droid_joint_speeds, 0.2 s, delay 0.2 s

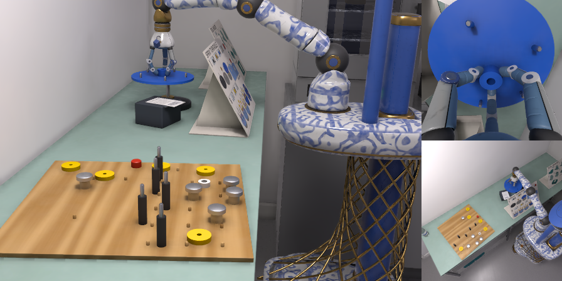R joints 1 53 -17 46 14 82 17, 670 -82 158, 0 0 -100, 86 -51 0, 31, tips 0 -24 146, 20 11 146, -20 12 146. Torso joints 583. Base. Camera 259 1805 530, 11 -94 -32, -99 -12 2

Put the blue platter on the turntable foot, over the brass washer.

[-0.01, -0.01, 0.00, 0.01, 0.00, -0.01, 0.00, 0.89, 0.000, 0.000, 0.000, 0.000, 0.000, 0.000, 0.000, 0.000, 0.000, 0.000, 0.006, -0.143, 0.00]
